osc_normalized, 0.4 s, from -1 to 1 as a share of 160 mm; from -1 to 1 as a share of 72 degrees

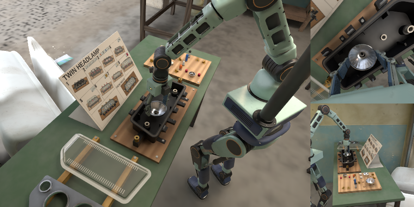R 245 434 68, 1 0 -100, 18 -98 0, 92. Base. Camera -259 779 765, 56 -37 -74, -49 -87 6

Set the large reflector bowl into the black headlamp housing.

[0.007, 0.002, -0.002, 0.007, -0.001, 0.000, -0.27, 0.000, 0.000, 0.000]
